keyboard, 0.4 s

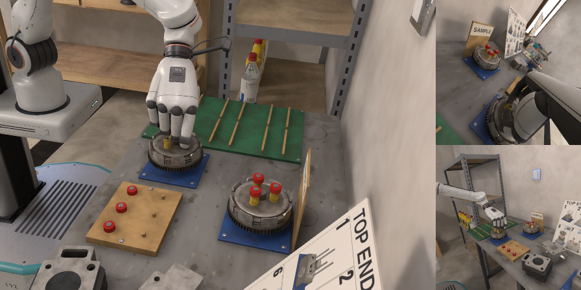R -51 501 744, -1 100 -5, 1 -5 -100, 4, tips 26 48 154, 26 81 157, 9 64 89, -15 61 79, -31 59 72. Camera 1374, 3 56 83, 100 -5 0

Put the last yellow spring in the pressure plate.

> z3 thumb -1 -7 2 index -1 7 3 little -1 0 0
